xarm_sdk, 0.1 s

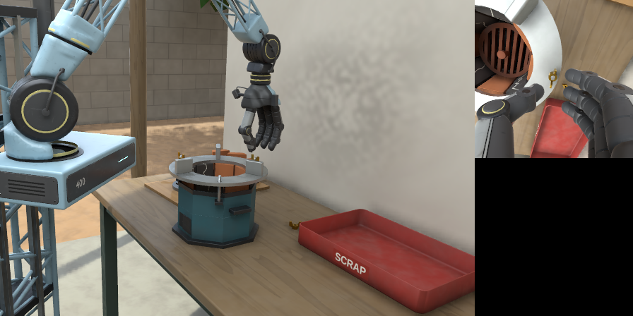R 471 447 259, 2 3 -100, 53 85 3, 30, tips 0 -28 176, 30 26 178, 0 26 178, -30 25 178. Base. Camera 679 -915 576, -19 95 -26, 98 21 5
arm.set_servo_cartesian([470.5, 446.8, 259.3, 178.1, 0.1, 148.2])
arm.set_gripper_position(168)
arm.move_thumb(0.0, -27.9, 175.9)
arm.move_index(30.3, 25.6, 177.9)
arm.move_middle(0.0, 25.5, 177.6)
arm.move_ring(-30.3, 25.4, 177.9)
base.move(0.0, 0.0, 0.0)

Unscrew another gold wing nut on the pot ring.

arm.set_servo_cartesian([469.0, 447.8, 254.8, 178.0, 0.1, 148.8])
arm.set_gripper_position(164)
arm.move_thumb(0.0, -26.0, 175.9)
arm.move_index(30.3, 24.1, 177.8)
arm.move_middle(0.0, 24.7, 177.6)
arm.move_ring(-30.3, 24.0, 177.8)
